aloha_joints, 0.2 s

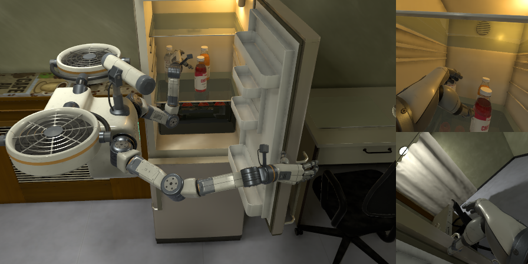R joints 83 45 -54 46 -70 37 -139, 701 -298 1192, 53 83 -18, 84 -53 0, 96, tips 15 -12 123, 21 106 124, 4 106 125, -13 107 122, -28 104 102. L joints 40 28 25 129 135 95 -130, 324 538 1206, 52 69 -49, 48 -72 -51, 85, tips 15 2 125, 21 -97 125, 4 -99 125, -12 -98 122, -28 -98 105. Torso joints 551. Camera 294 -1293 2011, 4 82 -57, 100 -5 0
[0.690, 0.482, 0.439, 2.259, 2.351, 1.653, -2.268, 0.89, 0.015, 0.002, 0.125, 0.021, -0.097, 0.125, 0.004, -0.099, 0.125, -0.012, -0.098, 0.122, -0.028, -0.098, 0.105, 1.453, 0.788, -0.939, 0.796, -1.230, 0.639, -2.434, 1.00, 0.015, -0.012, 0.123, 0.021, 0.106, 0.124, 0.004, 0.106, 0.125, -0.013, 0.107, 0.122, -0.028, 0.104, 0.102, 0.551]

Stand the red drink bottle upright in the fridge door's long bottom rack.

[0.652, 0.404, 0.479, 2.262, 2.317, 1.618, -2.128, 0.89, 0.015, 0.004, 0.124, 0.021, -0.098, 0.125, 0.004, -0.099, 0.125, -0.012, -0.098, 0.122, -0.028, -0.098, 0.106, 1.453, 0.789, -0.939, 0.797, -1.230, 0.639, -2.434, 1.00, 0.015, -0.012, 0.123, 0.021, 0.106, 0.124, 0.004, 0.106, 0.125, -0.013, 0.107, 0.122, -0.028, 0.104, 0.102, 0.551]
